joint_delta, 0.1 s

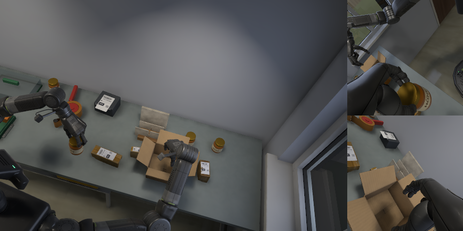R joints 69 56 -28 74 81 -91 -28, 553 -427 230, 0 0 -100, 81 59 0, 74, tips 15 2 125, 24 91 126, 7 91 125, -10 40 66, -21 39 60. L joints 94 24 -67 93 111 -82 -33, 424 -12 259, -1 0 -100, 25 97 0, 47, tips 15 -15 124, 25 -76 125, 5 -78 125, -10 -43 56, -22 -42 51. Torso joints 242. Base. Camera -146 -506 1387, 63 10 -77, 34 -92 16

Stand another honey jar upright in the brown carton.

R500500500501501499501501t500500500i500500500m500500500r500500501l500500500 L510389496384547430336485t502464490i498517496m500520495r500500500l500500500
